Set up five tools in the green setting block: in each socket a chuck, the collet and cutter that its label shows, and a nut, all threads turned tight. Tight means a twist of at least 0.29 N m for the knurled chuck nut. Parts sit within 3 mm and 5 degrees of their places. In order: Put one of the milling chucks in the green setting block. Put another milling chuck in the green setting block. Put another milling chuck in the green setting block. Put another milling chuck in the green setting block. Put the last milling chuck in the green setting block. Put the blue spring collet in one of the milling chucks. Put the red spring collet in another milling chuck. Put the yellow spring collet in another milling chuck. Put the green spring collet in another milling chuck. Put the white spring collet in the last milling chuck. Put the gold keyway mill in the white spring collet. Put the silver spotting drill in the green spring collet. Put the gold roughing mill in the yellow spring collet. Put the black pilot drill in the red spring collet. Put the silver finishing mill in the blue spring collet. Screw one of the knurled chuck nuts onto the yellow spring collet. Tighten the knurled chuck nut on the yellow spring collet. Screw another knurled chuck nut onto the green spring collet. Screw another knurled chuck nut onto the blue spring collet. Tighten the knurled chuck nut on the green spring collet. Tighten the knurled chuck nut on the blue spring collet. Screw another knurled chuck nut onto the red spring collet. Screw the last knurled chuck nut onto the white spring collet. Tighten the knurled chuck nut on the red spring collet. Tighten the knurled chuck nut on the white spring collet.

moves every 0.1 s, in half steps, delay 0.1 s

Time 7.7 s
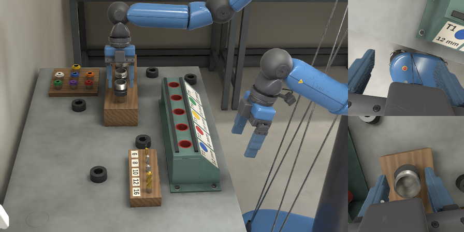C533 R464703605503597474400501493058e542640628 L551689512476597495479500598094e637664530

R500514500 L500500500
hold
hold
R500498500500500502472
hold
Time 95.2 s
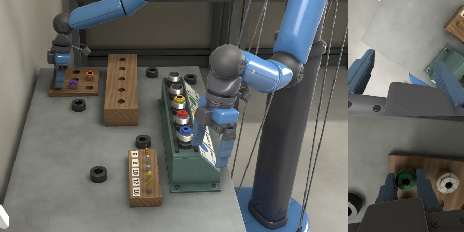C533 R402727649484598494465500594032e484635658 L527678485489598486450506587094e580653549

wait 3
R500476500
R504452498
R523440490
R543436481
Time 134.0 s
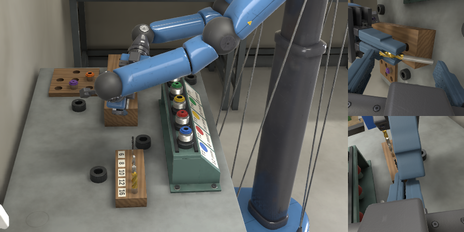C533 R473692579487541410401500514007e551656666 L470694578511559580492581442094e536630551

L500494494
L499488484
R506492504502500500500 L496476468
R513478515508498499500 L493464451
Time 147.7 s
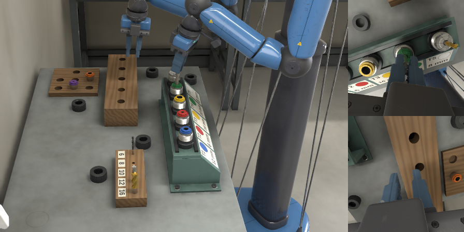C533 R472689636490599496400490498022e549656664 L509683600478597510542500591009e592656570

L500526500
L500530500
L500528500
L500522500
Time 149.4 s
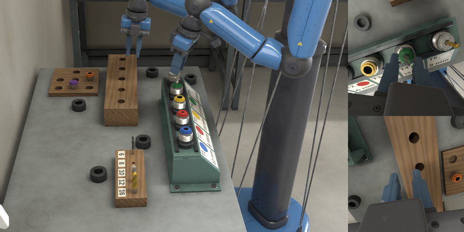C533 R472689637490599496400490498022e549656664 L508681598478597510541500591024e592656570

L479498422500490500500
L477516406500488500500
L475524398500486500505
L475528398500484502500
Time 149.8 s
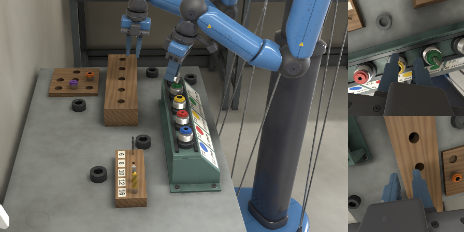C533 R472689637490599496400490498022e549656664 L503681581477597509533499594024e590656570

L473528398498482502500
L473526398498482500500
L473526398498482500500
L471526398498480502500
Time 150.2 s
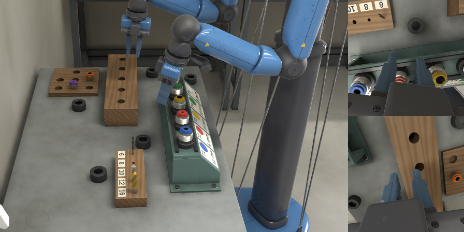C533 R472689637490599496401490498022e549656664 L498687558476597506521499598029e587656567

L471526398498480502500
L473528398498482500500
L473528398500482500500
L473526398500482502500
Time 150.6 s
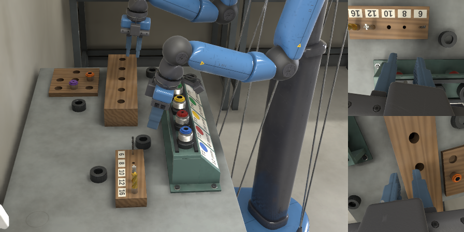C533 R472689636490599496401490498022e549656664 L492693536475597502507499600029e580655563

L473526398498484502500
L475528402498486500500
L476532410498488500500
L482532437498490500500
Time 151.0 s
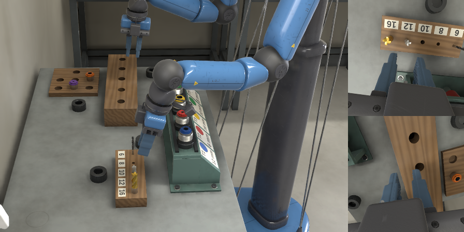C533 R472689636490599496401490498022e549656664 L486699514475597500495499600029e571651555

L490528465498494500500
L495516486498496502500
hold
hold
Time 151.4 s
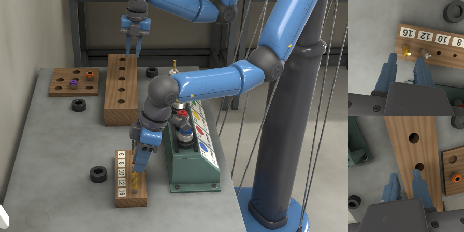C533 R471689636490599496400490498022e549656664 L484704506474597498491500600029e567649550

hold
L488518499
L478540498
L482554499
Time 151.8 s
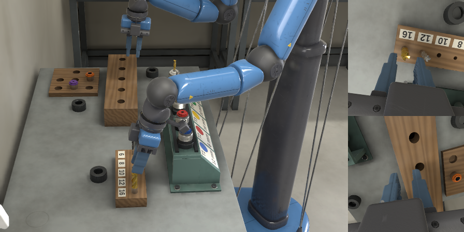C533 R472689637490599496401490498022e549656664 L482707507474597497491500600029e566649550

L492560499
L498550500500500500500
L500534500
L502518500
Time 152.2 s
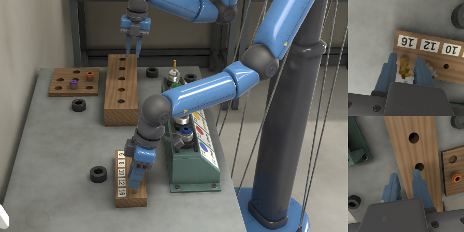C533 R471689636490599496400490498022e549656664 L480719506474597498491500600029e563647548

hold
hold
L500500500500500500478
hold
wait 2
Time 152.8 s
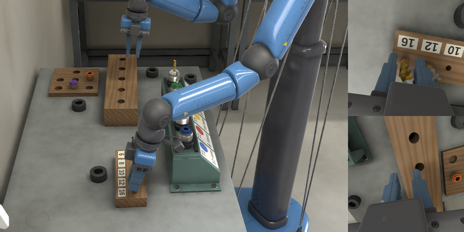C533 R472689636490599496400490498022e549656664 L480721506474597498491500600029e563647548

hold
hold
hold
hold
L500474500
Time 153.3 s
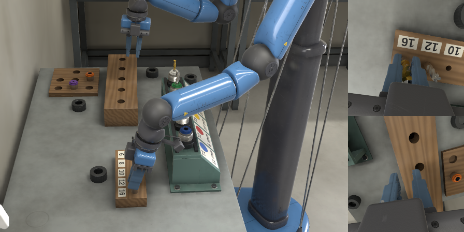C533 R472689636490599496400490498022e549656664 L480721506474597498491500600016e563647548

L500446500
L502420502
L503402508
L510398525
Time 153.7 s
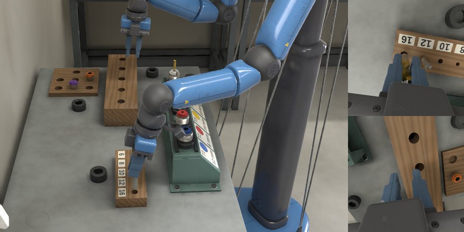C533 R471689636490599496400490498022e549656664 L481707507474597497491500600016e564648549

L517408545
L525424566
L532438581
L536452591
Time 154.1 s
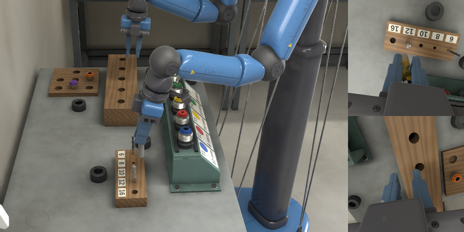C533 R471689636490599496400490498022e549656664 L485689518474597497491501600016e569651554

L537464595
L539472597
L541478599
L541482601
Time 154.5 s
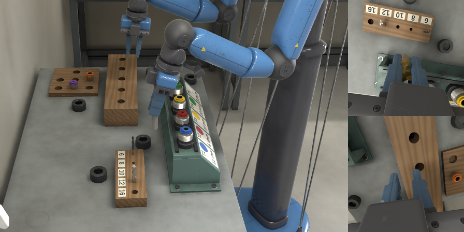C533 R472689637490599496400490498022e549656664 L494681539474597497491501600016e578654562

L539482601
L539482601
L541484599
L539488597
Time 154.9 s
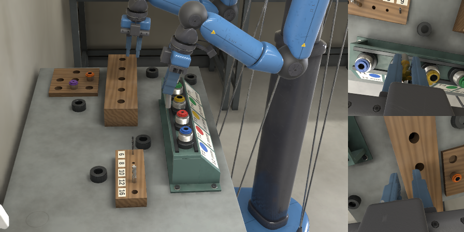C533 R472689636490599496400490498022e549656664 L503677560474597497491501600016e588656568

L536492589
L527504566
L515514541
L507512519
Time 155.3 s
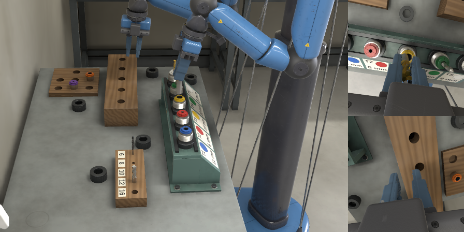C533 R472689637490599496400490498022e549656664 L510677577474597497491501600016e595656569

hold
hold
hold
L500510502
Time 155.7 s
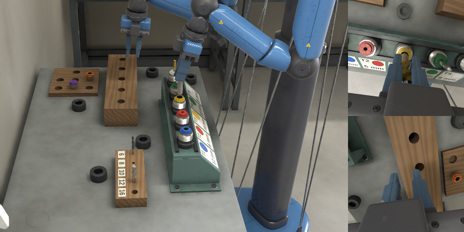C533 R472689636490599496400490498022e549656664 L510678578474597497491500600016e596656569

L502520502
L502522500502500500500
L500518500
hold
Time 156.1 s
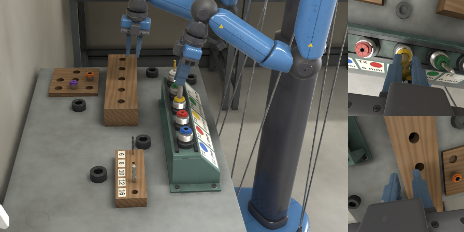C533 R472689637490599496400490498022e549656664 L510682578474597498491499600016e598656569

L500502500
hold
hold
L502512500
L502524500
